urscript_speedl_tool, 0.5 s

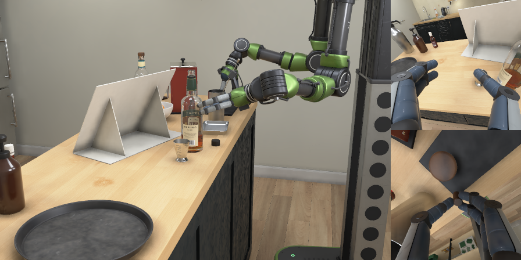R 151 489 2112, -1 100 0, 79 1 61, 6, tips 0 -11 145, 12 14 146, -12 11 147. L 28 364 1430, -94 33 9, 18 26 95, 68, tips 0 43 145, 12 -42 147, -12 -42 146. Base. Camera 1491, 0 29 96, 100 1 0

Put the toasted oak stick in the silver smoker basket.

speedl(in_tool([0.161, 0.072, -0.130, 0.21, 0.29, 0.26]), a=5) # right
rq_move(255) # right
set_thumb([0.000, 0.000, 0.000]) # right
set_index([0.000, 0.000, 0.000]) # right
set_middle([0.000, 0.000, 0.000]) # right
speedl(in_tool([0.000, 0.000, 0.000, 0.00, 0.00, 0.00]), a=5) # left
rq_move(118) # left
set_thumb([0.000, 0.000, 0.000]) # left
set_index([0.000, 0.000, 0.000]) # left
set_middle([0.000, 0.000, 0.000]) # left
set_base([0.000, 0.000, 0.000])
